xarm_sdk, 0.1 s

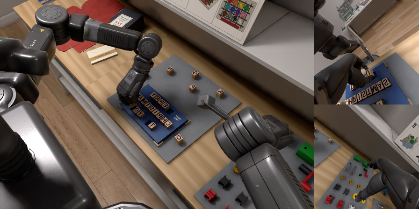R 434 -211 1032, 0 0 -100, 100 0 0, 96, tips 15 -12 123, 21 106 124, 4 106 125, -13 107 122, -28 104 102. L 363 239 857, -1 0 -100, 100 0 -1, 8, tips 15 -31 124, 15 -63 125, 7 -45 62, -10 -42 56, -22 -42 51. Base. Camera 115 -338 1612, 32 52 -79, 77 -63 -11
right.set_servo_cartesian([434.3, -210.5, 1031.5, -179.8, 0.1, 90.0])
right.set_gripper_position(850)
right.move_thumb(15.0, -12.0, 123.1)
right.move_index(21.1, 105.6, 124.2)
right.move_middle(4.0, 106.3, 125.3)
right.move_ring(-12.5, 106.7, 121.6)
right.move_little(-28.1, 104.4, 102.2)
left.set_servo_cartesian([362.9, 239.0, 857.1, -179.7, 0.0, 90.3])
left.set_gripper_position(74)
left.move_thumb(15.3, -31.0, 124.3)
left.move_index(15.2, -63.4, 125.0)
left.move_middle(6.5, -45.2, 62.5)
left.move_ring(-10.0, -42.4, 55.8)
left.move_little(-21.8, -41.8, 50.6)
base.move(0.0, 0.0, 0.0)

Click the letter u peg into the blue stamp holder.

right.set_servo_cartesian([434.3, -210.5, 1031.6, -179.8, 0.0, 90.0])
left.set_servo_cartesian([362.8, 239.1, 853.5, -179.6, 0.0, 90.6])
left.set_gripper_position(0)
left.move_thumb(16.0, -39.6, 122.2)
left.move_index(16.3, -55.9, 123.0)
left.move_middle(6.5, -44.9, 62.7)
left.move_ring(-10.5, -42.0, 56.4)
left.move_little(-21.3, -41.4, 50.9)
